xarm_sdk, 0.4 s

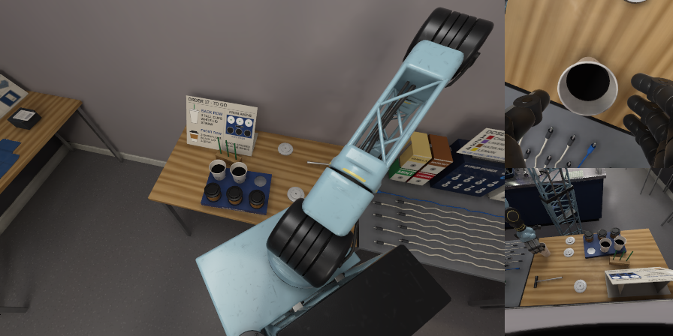R 237 -469 160, 0 -1 -100, 94 -34 0, 100, tips 0 -62 176, 30 60 178, 0 61 178, -30 60 178. Base. Camera 0 169 1176, 47 -26 -84, -49 -87 0
arm.set_servo_cartesian([236.9, -469.4, 160.2, -180.0, 0.4, 70.1])
arm.set_gripper_position(559)
arm.move_thumb(0.0, -62.5, 176.0)
arm.move_index(30.3, 60.3, 177.8)
arm.move_middle(0.0, 61.0, 178.5)
arm.move_ring(-30.3, 60.2, 178.0)
base.move(0.0, 0.0, 0.0)

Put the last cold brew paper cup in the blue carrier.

arm.set_servo_cartesian([236.9, -468.8, 125.0, -180.0, 0.4, 70.1])
arm.set_gripper_position(544)
arm.move_thumb(0.0, -59.5, 176.0)
arm.move_index(30.3, 56.3, 177.8)
arm.move_middle(0.0, 58.9, 178.5)
arm.move_ring(-30.3, 56.7, 178.0)
base.move(0.3, 0.0, 0.0)
